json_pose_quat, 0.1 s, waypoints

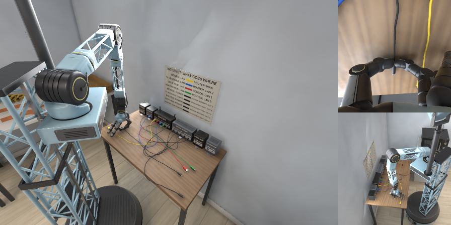R 217 447 7, -2 -3 -100, -86 -52 4, 0, tips 0 -13 158, 30 124 157, 0 9 160, -30 121 160. Base. Camera 323 -640 881, 22 81 -55, 97 -23 5
{"arm": {"position": [0.217, 0.447, 0.007], "rotation": [0.019, 0.871, -0.491, -0.003], "gripper": 0.000, "thumb": [0.000, -0.013, 0.158], "index": [0.030, 0.124, 0.157], "middle": [0.000, 0.009, 0.160], "ring": [-0.030, 0.121, 0.160]}, "base": [0.000, 0.000, 0.000]}

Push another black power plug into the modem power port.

{"arm": {"rotation": [0.020, 0.872, -0.489, -0.004], "thumb": [0.000, -0.010, 0.156], "index": [0.030, 0.115, 0.165], "middle": [0.000, 0.002, 0.157], "ring": [-0.030, 0.116, 0.164]}}
